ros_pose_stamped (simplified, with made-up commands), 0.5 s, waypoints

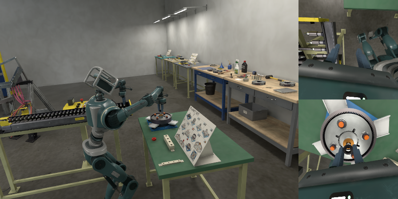R 579 -30 148, -1 1 -100, 34 -94 -1, 27. L 342 297 202, 0 -1 -100, -50 -86 1, 50. Base. Camera -357 -1586 819, 45 85 -29, 87 -49 -8
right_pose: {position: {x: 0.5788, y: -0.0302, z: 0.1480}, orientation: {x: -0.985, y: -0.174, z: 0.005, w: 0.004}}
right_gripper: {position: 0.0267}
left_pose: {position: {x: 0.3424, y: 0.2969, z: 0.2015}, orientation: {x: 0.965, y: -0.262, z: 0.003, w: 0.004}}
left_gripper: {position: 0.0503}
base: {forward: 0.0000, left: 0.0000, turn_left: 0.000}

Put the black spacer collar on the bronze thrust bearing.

right_pose: {position: {x: 0.5788, y: -0.0302, z: 0.1241}, orientation: {x: -0.985, y: -0.170, z: 0.003, w: 0.003}}
right_gripper: {position: 0.0000}
left_pose: {position: {x: 0.3425, y: 0.2969, z: 0.2013}, orientation: {x: 0.965, y: -0.261, z: 0.005, w: 0.002}}
base: {forward: 0.0006, left: -0.0001, turn_left: 0.000}
